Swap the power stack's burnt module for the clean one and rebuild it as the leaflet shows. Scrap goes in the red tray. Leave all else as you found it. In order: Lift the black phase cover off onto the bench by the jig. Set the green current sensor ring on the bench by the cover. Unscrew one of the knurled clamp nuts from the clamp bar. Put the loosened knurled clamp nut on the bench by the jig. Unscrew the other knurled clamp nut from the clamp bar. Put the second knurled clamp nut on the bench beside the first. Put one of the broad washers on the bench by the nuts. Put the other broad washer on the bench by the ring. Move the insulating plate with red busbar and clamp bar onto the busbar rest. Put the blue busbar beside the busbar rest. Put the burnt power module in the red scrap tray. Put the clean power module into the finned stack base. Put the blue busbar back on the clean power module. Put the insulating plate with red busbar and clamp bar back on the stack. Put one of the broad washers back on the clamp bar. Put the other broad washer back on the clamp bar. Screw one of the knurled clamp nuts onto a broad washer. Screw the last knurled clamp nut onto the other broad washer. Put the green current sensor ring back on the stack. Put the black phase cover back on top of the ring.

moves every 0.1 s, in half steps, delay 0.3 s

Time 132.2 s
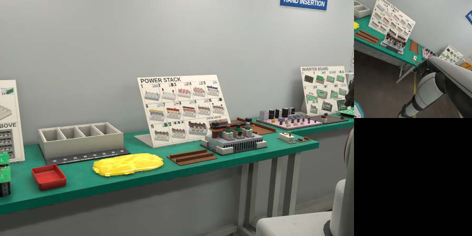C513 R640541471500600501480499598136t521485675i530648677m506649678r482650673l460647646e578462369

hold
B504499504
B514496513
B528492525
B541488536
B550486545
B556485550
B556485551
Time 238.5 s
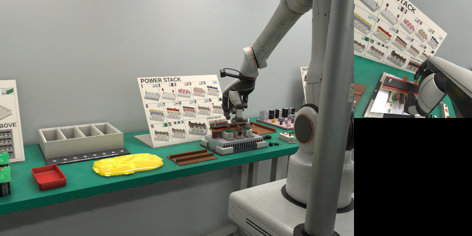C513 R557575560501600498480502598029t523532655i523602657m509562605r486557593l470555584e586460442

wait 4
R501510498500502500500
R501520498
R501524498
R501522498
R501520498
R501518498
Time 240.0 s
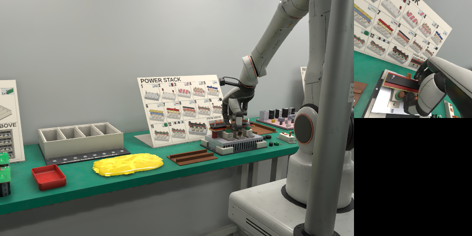C513 R557583560501600498481502598029t523532655i523602656m509562605r486557593l470555584e585461446

Rt501506500i501497500
Rt501508500i501495500
Ri501495500
Rt500500499i500499500
Rt500502499i500498499m500500499r500501499l501500499
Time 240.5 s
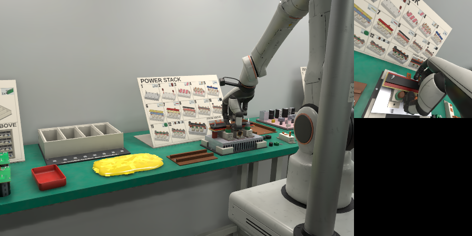C513 R557583560501600498481502598025t524534655i524599656m509562605r486557593l470555584e585461446

Rt500503499i500497498m500500496r500501497l501501497
Rm500499495r500500496l501500496
Rt501504499i501496499m500500495r500500496l500500496
Rm500500495r499500496l500500497
Ri500497500r499501497l500501497
Rm500500497r500501497
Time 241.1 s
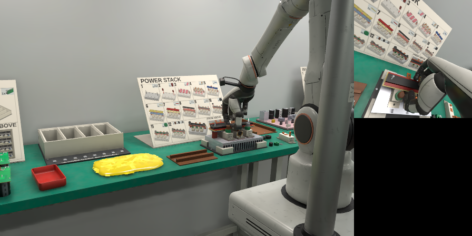C513 R557583560501600498481502598022t523536654i524597656m509561601r486557590l470556581e585461446

R501500498
R501498498501498503500
R501496498501494503500
R503492499499496502500
R503490499497498503500
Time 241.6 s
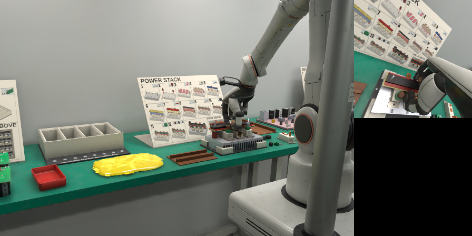C513 R557583560500600498481502598021t523536654i524597656m509562596r486558585l470557577e585461446

R502486501498500504500
R504486502498502504500t500504499i500496498r499501499
R504486502
R504486502
R504484500
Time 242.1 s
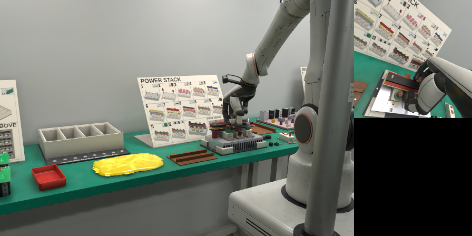C513 R557581560498600497478502598021t524537654i524596657m509562596r486558585l470557577e585461445

R503484499501500498500
R503486499
R503484499501500498500
R503484499503500497500
R502484501503500497500
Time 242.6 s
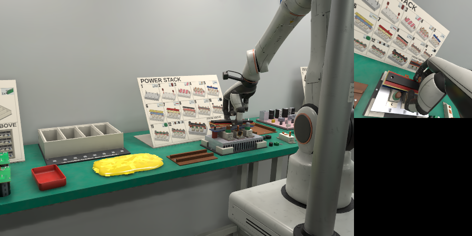C513 R558578560498600497478503598020t524537655i524596656m509562596r486558585l470557577e586461444

R500484500
R500484500
R501486498
R499486497
R499484497
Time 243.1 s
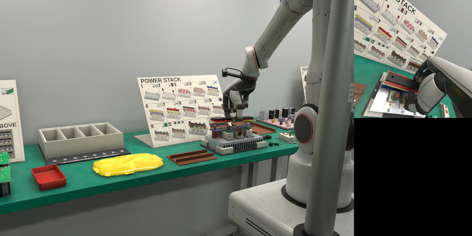C513 R558575560500600498478502598020t524537655i524596656m509562596r486558585l470557577e586460441

R500486500
R500490500
R501492498
hold
hold
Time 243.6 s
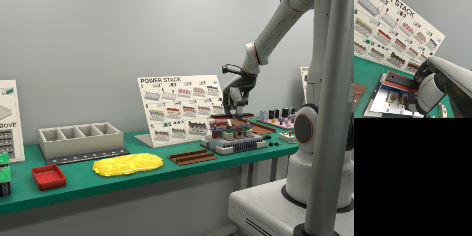C513 R558572560500600498478502598020t524537655i524596656m509562596r486558585l470557577e586460440

hold
R516492509501500498500
R535486521
R556488533
R569494543
R572498546
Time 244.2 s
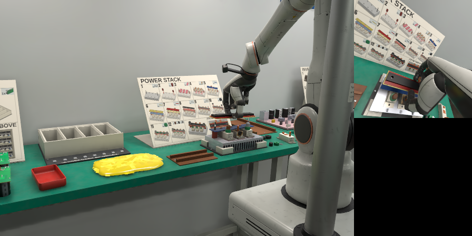C513 R559571561500600498478502598020t524537655i524596656m509562596r486558585l470557577e586460440

R573498549501500498500
R572498551
R571498555502500496500
R566496555
R564496556
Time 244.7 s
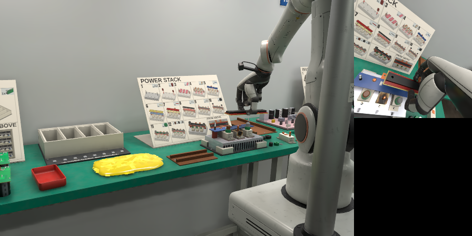C513 R576570572500600498478502598020t524537655i524596656m509562596r486558585l470557577e588462449

R560496561501500498500
R555498566502500496500
R549498570
R543496574
R531496577
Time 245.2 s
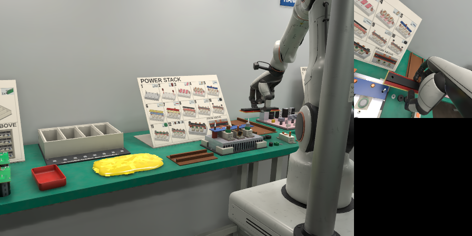C513 R594570588502600497477503597020t524537655i524596656m509562596r486558585l470557577e593467464

R517496580502500496500
R503496583
R488496584503502497500
R475506578
R465518570505500498500
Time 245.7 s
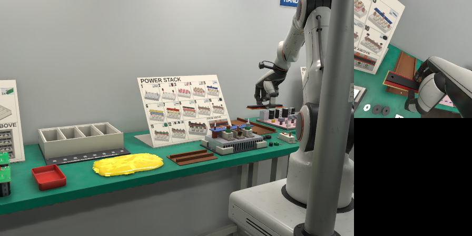C513 R605570609504600496477504597020t524537655i524596656m509562596r486558585l470557577e598477483

R469542554
R477562536
R485578520
R493576508
R496564500
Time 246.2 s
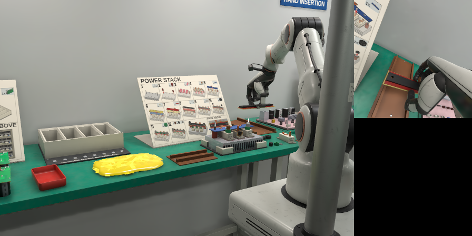C513 R600575630505600496478505597020t524537655i524596656m509562596r486558585l470557577e597493500

R494550498
R494530498
R497514497
Ri500497500
R499502497
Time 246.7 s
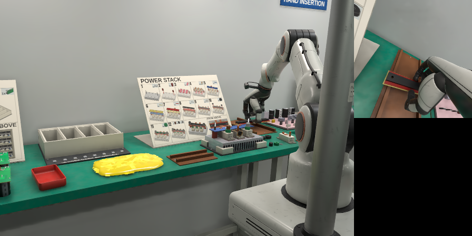C513 R598595633505600497478504597020t524537655i524596656m509562596r486558585l470557577e596501505

R499502497
R500502496498500499500
hold
hold
R500506496t500503499i500498500
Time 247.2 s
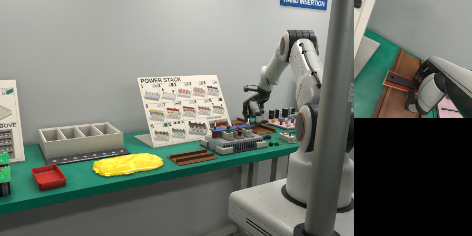C513 R598597633505600499478503598020t524537655i524595656m509562596r486558585l470557577e596501505

Rt500501500i500499500
Rt500499500i500501500
Ri500502500
R500506496t500497500i500503500
Rt500497500
Rt499495502i499504502m500500502r500500501l500500501
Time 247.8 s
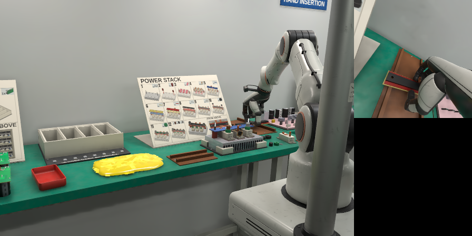C513 R598597633506600498478503597021t524536655i524596656m509562596r486558585l470557577e596501505

Ri499504502m500500505r500498504l500500502
R499490497t500499499i499502500m500500505
R499472497i500500499m500500504r500500503l500500502
R501450498t500501499i500499499r500500502l501499503
R502432496m500500503r500500503l501499504
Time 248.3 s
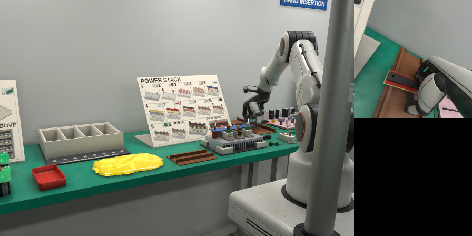C513 R598598633506600497478504597030t523531656i523602658m509562599r486557588l469557579e596502505

R504418491m500500503r500500503
R508404480r500500503l501500502
R518412462
R528438440499502502500m500500501
R533466418l500500501
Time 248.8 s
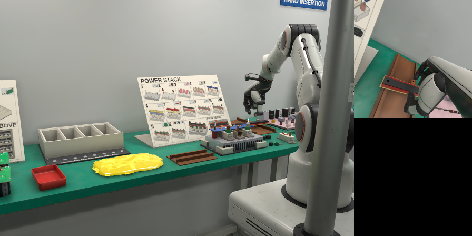C513 R598582632506600498478503597028t523532655i523601656m509562604r486557592l470556583e596497502

R525488402499504502500
R509496393499504502500
R485498393497504503500
R464498397
R447500401497502501500
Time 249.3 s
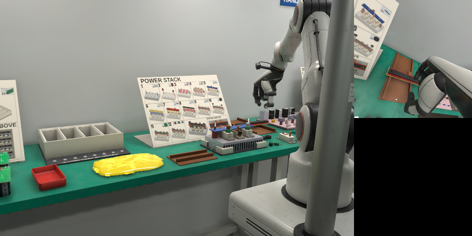C513 R605570612504600499480501598028t523532655i523601656m509562605r486557594l470556585e597479485

R435500409497504501500
R428500417
R421500423495502502500
R417500428497502503500
R413498432497502501500
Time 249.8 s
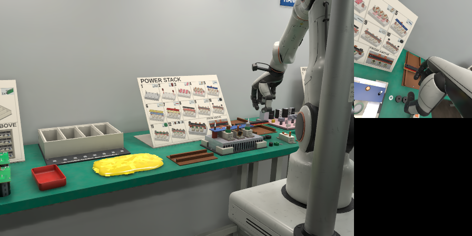C513 R592570586502600500484501599028t523532655i523601656m509562605r486557594l470556585e592466462

R408498435497502501500
R414502441497502501500
R423508450498502504500
R441516463
R466528478
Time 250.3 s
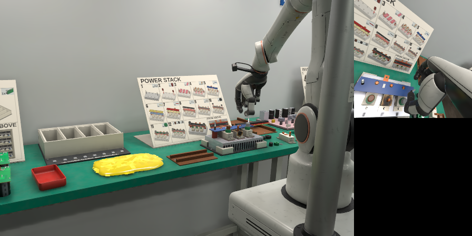C513 R569570567501600499487501599028t523532655i523601656m509562605r486557594l470556585e587461445

R487530490
R497518497
hold
hold
hold
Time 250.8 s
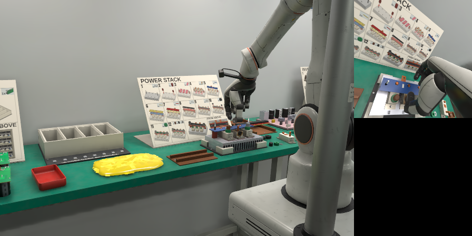C513 R558576560500600499487501599028t523532655i523601656m509562605r486557594l470556585e586460441

hold
R500510500
R500520500
R501524498498500499500
R501522498
R500520500
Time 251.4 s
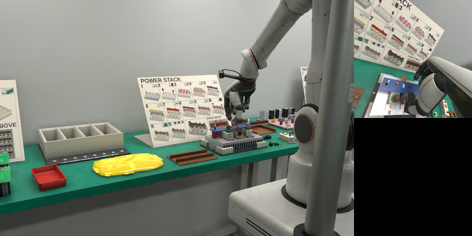C513 R558577561500600498487502599028t523532655i523601656m509562605r486557594l470556585e585460442

R501518498
R501510498
hold
hold
Rt501507500i500495500
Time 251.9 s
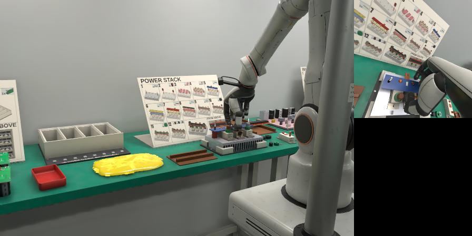C513 R558583560500600497487503599028t523532655i523601656m509562605r486557594l470556585e585461446

hold
Rt501506500i501495500
Rt500499500i500499500
R502500501t500501499i500497499m500500499r500500499l501500499
Rt500502499i500496498m500500496r500501496l501500496
Rm500499495r500500496
Rt501504499m500500495r500500496l500500496
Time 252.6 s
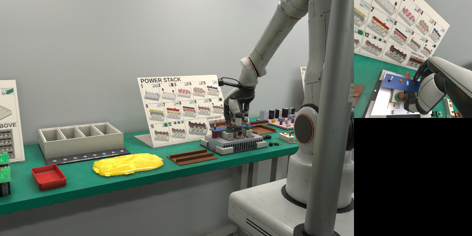C513 R558584560500600498487502599021t523537655i524597657m509562605r486557594l470556585e585461446

Rm500500496r500501496l500501497
Rm500501496l500501497
Rm500501497r500501497
R501498498500498500500
R499496497500494500500
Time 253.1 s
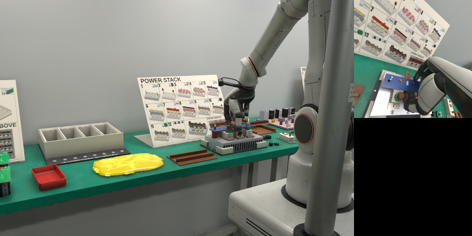C513 R558584560500600498487502599021t524537654i524596656m509562599r486557588l470556579e585461446

R499492497499494502500
R501490498498498506500
R502488501497500507500
R502486501496500509500
R504488502497500507500
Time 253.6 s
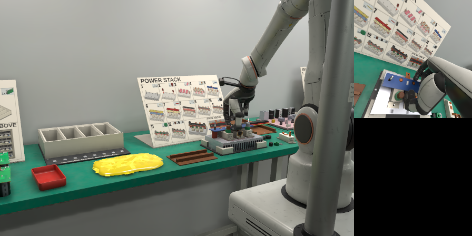C513 R558583560500600497484503599020t524538654i524596656m509563596r486558585l469557578e585461446

R506490502i500496499r499501499l501501499
R506490502
R504486502501500498500
R503484499502500496500
R503484499503500497500
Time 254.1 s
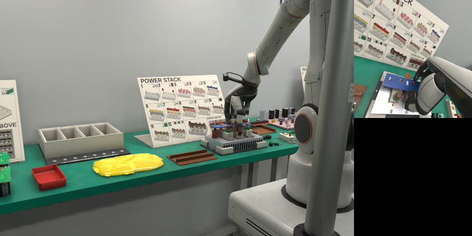C513 R558581560494600495483504598020t524538654i524595656m509563596r486558585l470557577e586461446

R503486499504500495500
R502486501502500494500
R502486501502502494500
R500486500
R501484498503500499500
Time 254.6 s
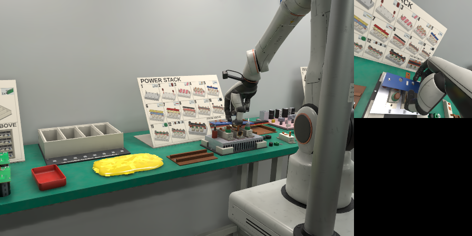C513 R558578561497600496483503599020t524537654i524594656m509563596r486559585l470558577e586461444

R501484498
R501486498
R498488499
R499488497
R501486498
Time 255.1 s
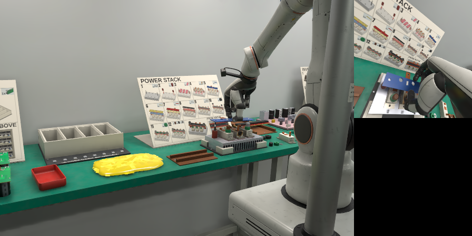C513 R559575561500600498484502599020t524537654i524594656m509563596r486559585l470558577e586460441

R500488500
hold
R501498498
hold
hold
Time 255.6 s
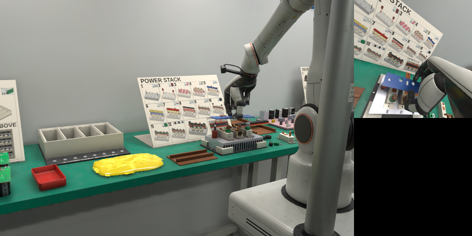C513 R558572561500600498484502599020t524537654i524594656m509563596r486559585l470558577e586460440

R516490509
R533484520499500497500
R552486532
R566494540
R573498543501500498500
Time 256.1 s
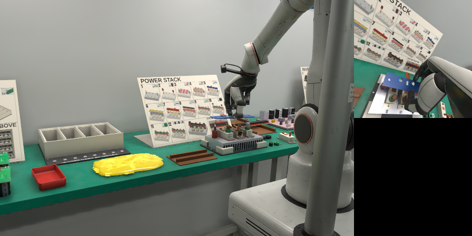C513 R560571561500600498484502599020t524537654i524594656m509563596r486559585l470558577e586460440

R574498545
R576498548
R572498546501500498500
R569498547502500496500
R570498550
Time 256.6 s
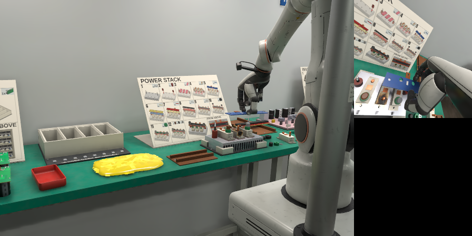C513 R577570572501600497483503599020t524537654i524594656m509563596r486559585l470558577e588462449

R570498552
R569498554502500496500
R564498554
R560496559t499504499i500498500
R548496563502502496500
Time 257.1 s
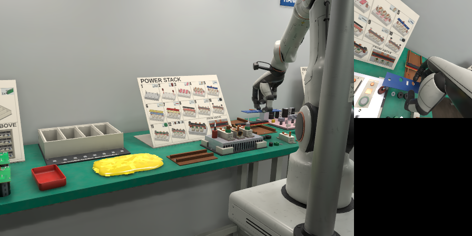C513 R597570586503600497483503599020t524537654i524594656m509563596r486559585l470558577e592466462

R535498568
R507508568
R486522561503500497500
R477544547
R481564531
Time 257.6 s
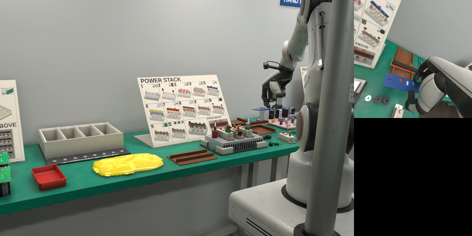C513 R612570604505600496483505599020t523538654i524595657m509563596r486559585l470558577e598474478

R489578517
R493578508
R493566501
R494548498
R497530497
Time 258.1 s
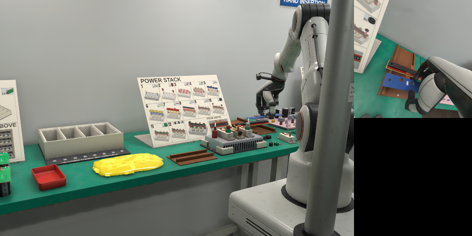C513 R609585616506600496484505599020t523538654i524595657m509563596r486559585l470558577e599484491

R499514497
R499504497
hold
hold
R498504495t500503499
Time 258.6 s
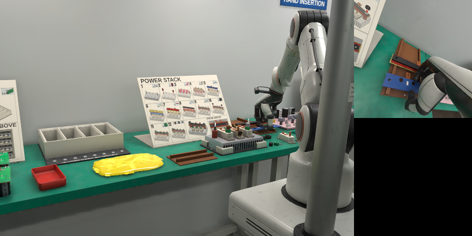C513 R608597616506600497484504599020t523537655i524595656m509563596r486559585l470558577e599488494

Rt500501500i500499500
R500504496t500499500i500501500l500500501
Rt500498500i500502500l500500501
Rt500497500i500502500l501500500
Rt500497500i500503500l501500499
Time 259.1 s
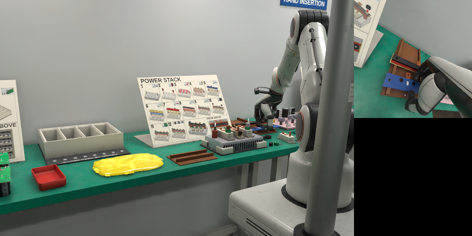C513 R608597616506600498484503599020t523537655i524595656m509563596r486559585l470558577e599487494

Rt500496500i499505500m500500502r500500501l501499501
R499498497i499505500m500499505r500500503l501498503
R497498497i499504500m500499507l501498505
Ri499503500m500500506r500500503l500499505
Rm500500504r500500503l500500503
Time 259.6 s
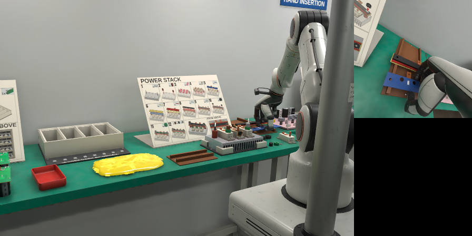C513 R608598616506600498484503599027t523533655i524600656m509562597r486558585l469557578e599488494

R499496497i500501501r500500503l500500503
Rr500500503l501500502
Ri500499500
R501490498i500498500r500499502
R501476498
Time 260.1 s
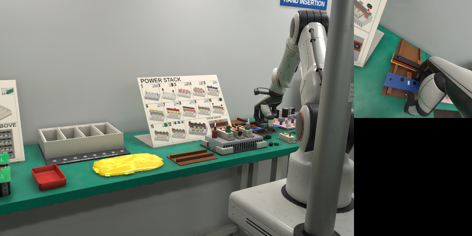C513 R608598616506600498484503599030t523531655i523603657m509562605r486558591l469556584e599488494

R501460498i500499500m500500501
R499452497
R498452499r500500501
R498460499
R501474498
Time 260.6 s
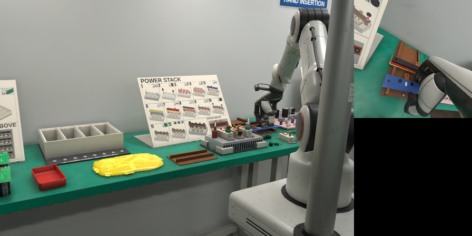C513 R608592616506600498484503599029t523531655i523601657m509561605r486557593l470556585e599486493

R501488498
hold
hold
hold
Rt501500502i500501503m500500501
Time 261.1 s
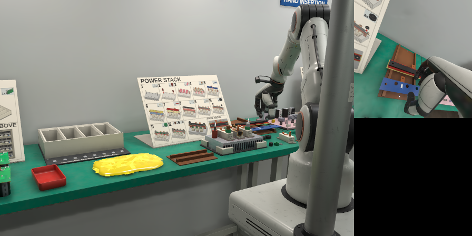C513 R608585616506600498484503599029t523531655i523601657m509561606r486557594l470556585e598484490

Rt501493511i500511513m499501516
Rt501476520i504529520m498515544
Rt499463518i504539515m499555564
Rt498463508i507531505m501582550
Ri504514499m502558522
Ri506504499m501532502
Rm501512499
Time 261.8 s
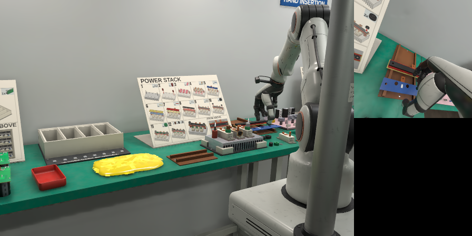C513 R608585616506600497484504599079t523506675i526634678m507581656r486557594l470556585e598484491

hold
Rm500503500
R499496497t500505501i500495501m500498500
R499480497t500511501i500489501m500491500
R500458496t500515501i500485501m500488500
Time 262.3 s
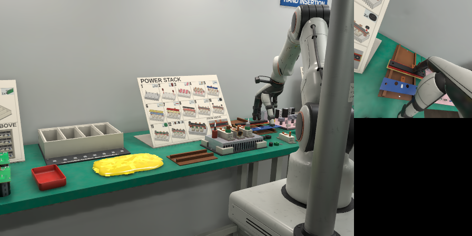C513 R608585616506600498484504599136t522485675i534649677m509648678r486557594l470556585e598484491

R505430487500498500500t499512500i500488500m500487500
R510412476t499511500i500489500m500488500
R517424459500496500500t500512500i500489500m500488500
R521446442499494502500t500512500i500488500m500488500
R510474428499492502500t500504500i500496500m500490500
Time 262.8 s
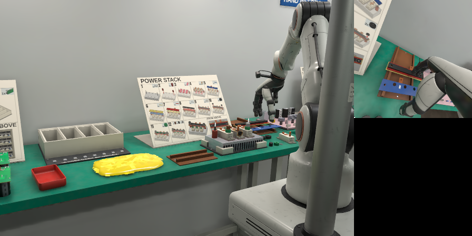C513 R608577615506600498483503598112t522501677i533632678m509636678r486557594l470556585e598481488

R487490421499490502500t500503500i500497500m500495500
R459498419498488504500t500501500m500500501
R442498418498488504500t500505500i500496500m500499500r500500497l500500498
R430498422498488504500t500501500i500499500r500499500l501500500
R420500425497488503500t500503500i500498500m500497500r500499500
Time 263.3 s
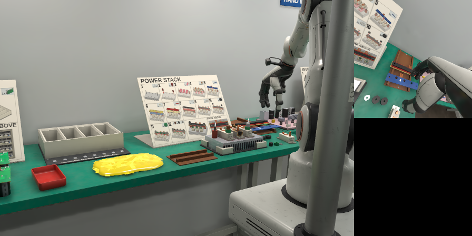C513 R610565600506600499477502597085t521513677i533620678m509619678r486557594l470556585e597471473

R418500430497488503500t500499500i500501500m500499500r500500501l500500501
R419498433498488504500
R415498433498488504500
R416500436497488503500
R415500438496488505500
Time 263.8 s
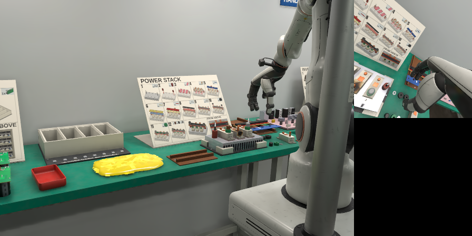C513 R591565580504600500466501594079t521516677i533617678m509617678r486557593l470556584e591463455

R417500438498488504500
R429512447498490504500
R449528462498494504500
R470538479
R489540491
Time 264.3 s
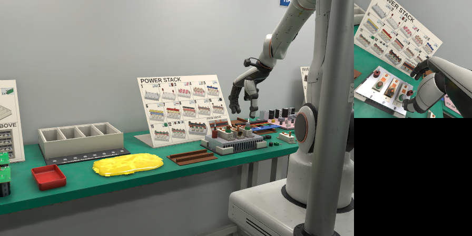C513 R568565562502600501456500590081t521515677i533618678m509617678r486557593l469556585e588460440

R499526497499498502500
R501510498
hold
hold
hold
